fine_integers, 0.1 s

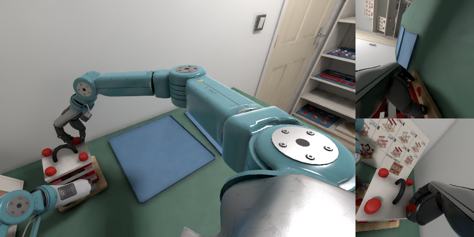R 642 -261 144, 0 -1 -100, 83 56 -1, 18, tips 15 30 124, 23 64 125, 7 64 125. L 540 -167 23, 47 -21 -86, 40 92 -1, 47, tips 10 -4 123, 13 -89 125, 6 -43 73. Base. Head -59 37. Camera 118 -74 559, 41 -68 -60, -86 -52 0
64160,-26063,14368,14625,27737,-200,1834,1458,3046,12397,2333,6390,12459,666,6372,12478,54043,-16743,2320,5243,25595,-1647,4702,1046,-432,12348,1264,-8936,12533,637,-4332,7289,0,0,0,-10283,6489

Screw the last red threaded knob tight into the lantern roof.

64178,-26050,14357,19360,24734,-27,364,1583,4233,12103,2335,5879,12368,650,5909,12323,53912,-16471,1382,5320,25720,-1504,4543,1554,-516,12400,1545,-8748,12558,640,-4337,7237,-10,-16,0,-10255,6486
